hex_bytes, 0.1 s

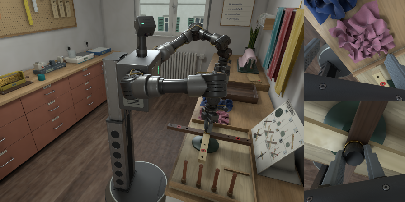R 328 662 946, 0 100 0, 24 0 -97, 32. L 507 517 1361, 0 100 0, 42 0 -91, 110. Base. Camera 789, 0 45 89, 100 0 0

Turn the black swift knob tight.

8067FF7FF7FF803819FF0800800800800800800000800800800
